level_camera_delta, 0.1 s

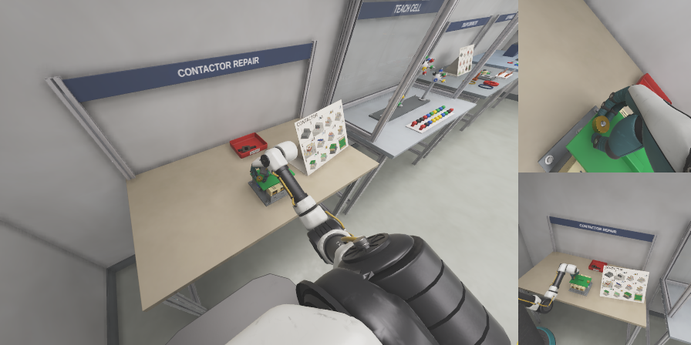R 4 594 537, 1 100 0, -78 1 63, 27, tips 17 27 124, 24 69 125, 6 68 125, -10 42 56, -22 42 51. Base. Head -32 46. Camera 709, 0 72 69, 100 0 0

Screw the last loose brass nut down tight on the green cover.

R499499500500441502499t500500500i500498500m500500500r500500500l501499500 B500500500
